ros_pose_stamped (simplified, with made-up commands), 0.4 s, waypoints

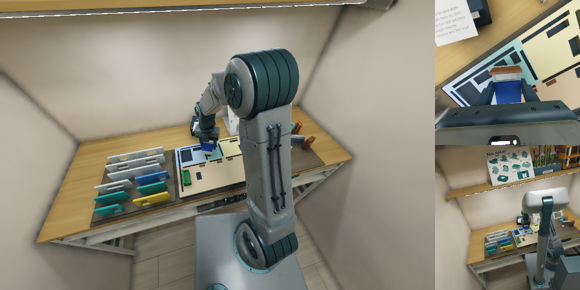R 483 147 79, 0 -1 -100, -29 -96 1, 55. Base. Camera 1 143 645, 65 -6 -76, -9 -100 0
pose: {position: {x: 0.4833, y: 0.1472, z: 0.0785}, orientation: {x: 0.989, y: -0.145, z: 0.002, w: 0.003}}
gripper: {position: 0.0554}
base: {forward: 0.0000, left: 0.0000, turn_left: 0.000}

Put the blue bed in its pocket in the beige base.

pose: {position: {x: 0.4698, y: 0.2490, z: 0.0732}, orientation: {x: 0.997, y: 0.081, z: 0.003, w: 0.001}}
gripper: {position: 0.0467}
base: {forward: 0.0001, left: 0.0000, turn_left: 0.000}
